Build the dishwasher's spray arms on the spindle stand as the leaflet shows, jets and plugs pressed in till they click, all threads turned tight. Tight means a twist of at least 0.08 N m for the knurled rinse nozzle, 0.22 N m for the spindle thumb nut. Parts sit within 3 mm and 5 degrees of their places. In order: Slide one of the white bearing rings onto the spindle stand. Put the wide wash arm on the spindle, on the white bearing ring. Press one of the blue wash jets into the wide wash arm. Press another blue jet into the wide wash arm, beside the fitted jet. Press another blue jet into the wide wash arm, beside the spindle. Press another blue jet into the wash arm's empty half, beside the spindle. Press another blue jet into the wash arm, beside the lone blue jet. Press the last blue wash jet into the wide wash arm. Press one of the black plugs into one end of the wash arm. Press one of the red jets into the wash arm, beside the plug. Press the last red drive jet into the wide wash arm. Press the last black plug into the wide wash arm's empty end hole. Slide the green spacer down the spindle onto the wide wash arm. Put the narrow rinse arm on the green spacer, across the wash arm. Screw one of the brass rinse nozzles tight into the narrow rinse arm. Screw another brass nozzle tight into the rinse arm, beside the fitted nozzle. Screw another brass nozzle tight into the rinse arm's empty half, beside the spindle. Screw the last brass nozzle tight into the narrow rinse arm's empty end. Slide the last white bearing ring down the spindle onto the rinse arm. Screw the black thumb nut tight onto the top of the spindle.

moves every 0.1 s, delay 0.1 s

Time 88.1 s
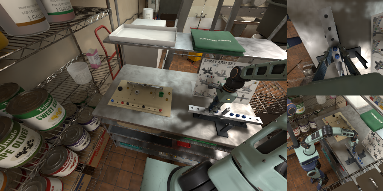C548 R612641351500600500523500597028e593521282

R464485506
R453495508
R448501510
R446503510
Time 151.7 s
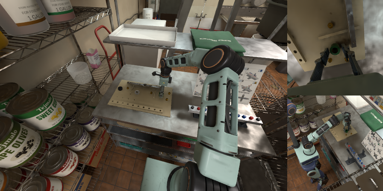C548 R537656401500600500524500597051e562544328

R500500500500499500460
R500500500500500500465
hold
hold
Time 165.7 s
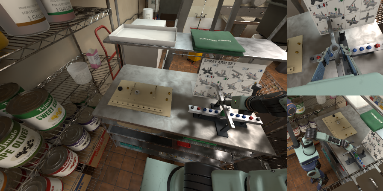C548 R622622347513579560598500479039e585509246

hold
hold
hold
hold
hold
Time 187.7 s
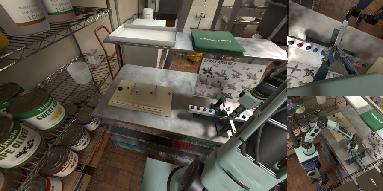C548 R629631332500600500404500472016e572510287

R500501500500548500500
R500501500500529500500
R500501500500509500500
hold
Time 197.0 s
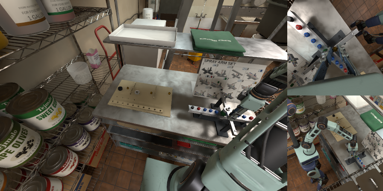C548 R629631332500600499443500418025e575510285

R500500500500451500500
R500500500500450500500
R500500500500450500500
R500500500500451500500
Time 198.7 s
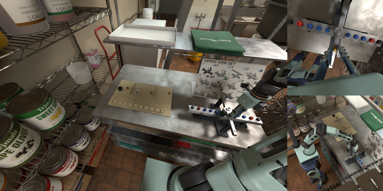C548 R629631332500600500597500524025e587512272

hold
hold
hold
hold
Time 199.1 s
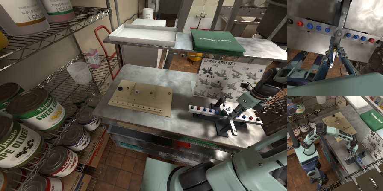C548 R629631332500600500597500525016e587512272

R500500500500504500500
R500500500500522500500
R500501500500541500500e495498505
R500501500500550500500
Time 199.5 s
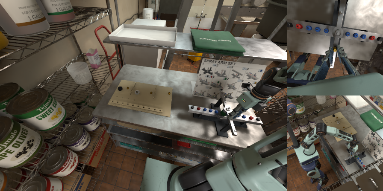C548 R629631332500600500599500511016e586512273

R500501500500551500500
R500500500500551500500
R500501500500551500500
R500501500500551500500
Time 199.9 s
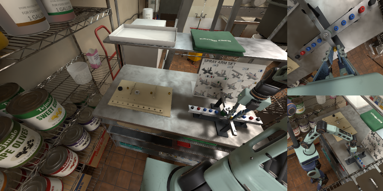C548 R629631332500600500578500438016e582511277

R500501500500552500500
R501501500500551500500
R501501500500551500500
R501501500500551500500e494500506
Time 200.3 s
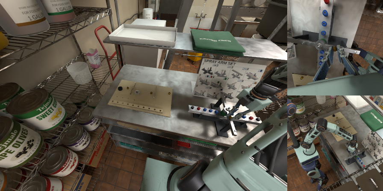C548 R629631332500600500511500401016e578510281

R500501500500552500500
R500501500500551500500
R500501500500551500500
R500501500500552500500
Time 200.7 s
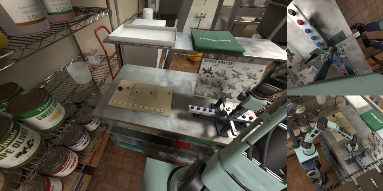C548 R629631332500600500438500422016e575510284

R500501500500552500500
R500501500500552500500
R500501500500548500500
R500500500500530500500
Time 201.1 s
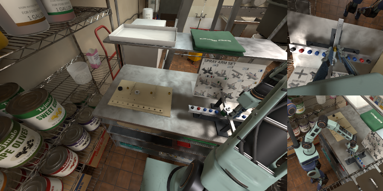C548 R629631332500600500401500488017e571510289

R500500500500511500500
hold
hold
R500500500499511500500e501500500
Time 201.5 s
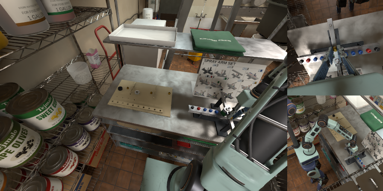C548 R629631332500600500401500515016e570511290

R500500500499521500500
R500500500500516500500
hold
hold
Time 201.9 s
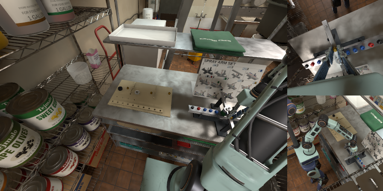C548 R629631332500600500406500535016e570511291

R500500500500512500500
R500500500500521500500
R500500500500516500500
hold
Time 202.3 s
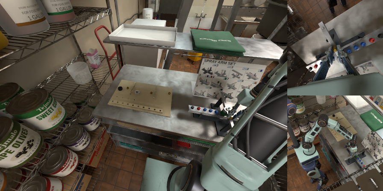C548 R629631332500600500413500549017e569511291

hold
R500500500500501500510
hold
hold
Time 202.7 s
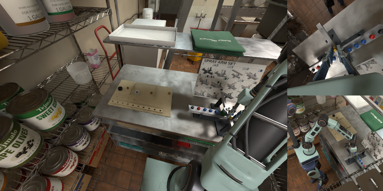C548 R629631332500600500416500554019e569511292

hold
hold
hold
R500485500500499500503
R497472502500496500500
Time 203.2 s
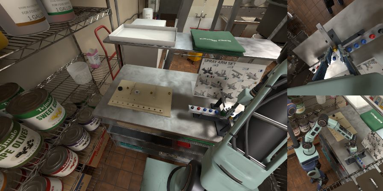C548 R629631332500600500416500554027e569511292

R486478513500482500500
R475494525500466500500
R468507534500457500500
R464513536501452500500
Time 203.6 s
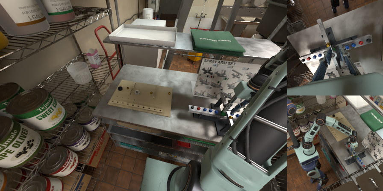C548 R622624339500600500402500521030e565508289

R464514536501451499500
R463513536501451499500
R463513537501451499500
R463513537501451499500e504508513
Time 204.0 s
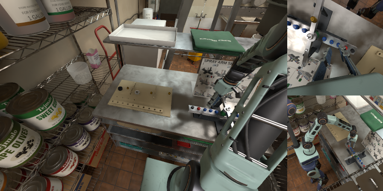C548 R606630355501600501414501448030e563510294

R464513536501451499500
R464513536501450499500
R464513536501451499500
R462513537501451499500
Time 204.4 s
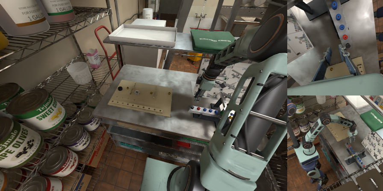C548 R589636372501600502473502404030e564515301

R463513537501451499500
R464512536501451498500
R464513536501451498500
R464513536501451498500e502525523
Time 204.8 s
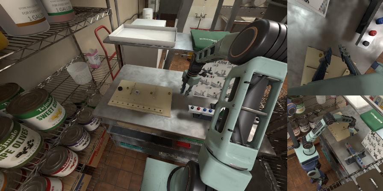C548 R573641388501600503546502411030e564523311

R464513536501451498500
R467511534501455498500
R474509526501465498500
R483506516501477499500
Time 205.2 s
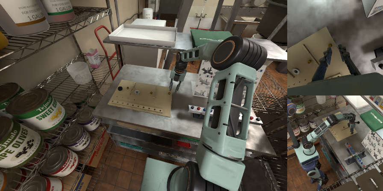C548 R558647403501600504593500462030e564534321

R493503508501489500500
R498500503
hold
R500500499
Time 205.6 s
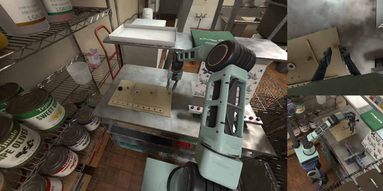C548 R555648406501600505597500477030e563538324

hold
hold
hold
R500508499498500500500
R500516498495500501500
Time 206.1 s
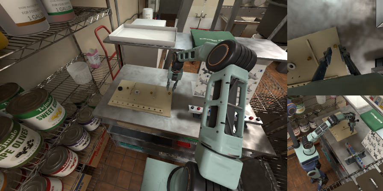C548 R555648406501600505597500476030e563538324

R500521499
R500521500498500501500
R500516500
R500512500
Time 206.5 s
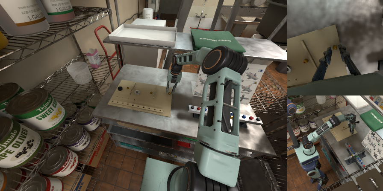C548 R555656406500600500597500476030e563545328

hold
hold
R500500500
hold
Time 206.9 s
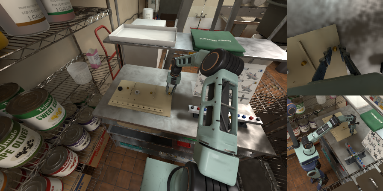C548 R555659405500600500597500476030e563546329

R500500500500500500470
hold
hold
hold
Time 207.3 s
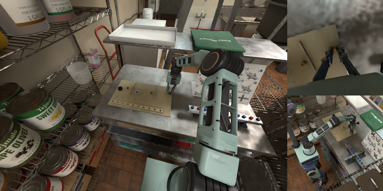C548 R555659405500600500597500476018e563546329

hold
hold
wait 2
R505488494500498500500
R511476486500494500500
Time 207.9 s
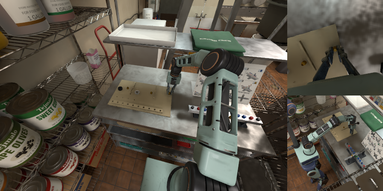C548 R555659405500600500597500476017e563546329

R519472474500489500500
R526477464500485500500e522469469
R530481459499484500500e525471466
R531482457499483500500
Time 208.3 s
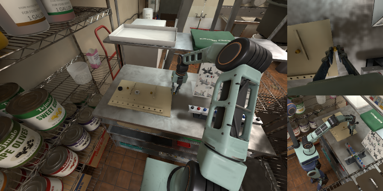C548 R563648395500600501600500492017e570534319

R531483457499482500500
R532483457499482500500
R532483457499483500500
R531485457499483500500
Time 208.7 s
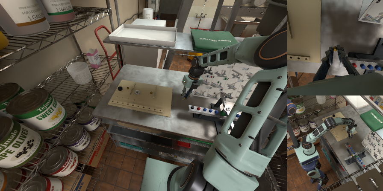C548 R577641376500600501598500518017e578522302

R532487456498482500500
R532488456498482500500
R532490456499482500500
R532492456499482500500e507490463
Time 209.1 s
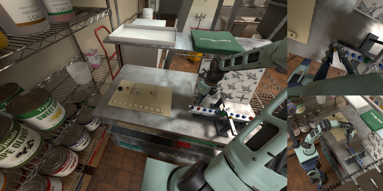C548 R591635357500600500590500544017e581514285

R533492456499482500500
R533492457499483500500
R532492456499482500500
R531492456499482500500
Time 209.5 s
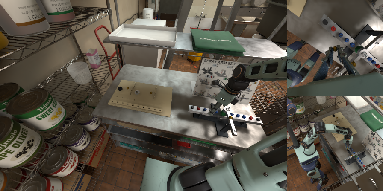C548 R605631337500600500575500566017e583509269

R532492457500482500500
R529493460500484500500
R523494469499487500500
R515496480499491500500
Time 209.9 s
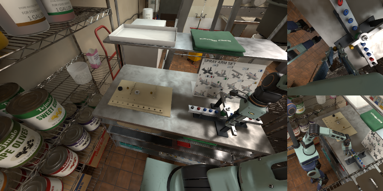C548 R618627319500600501555500584017e582507256

R507499491
hold
hold
hold
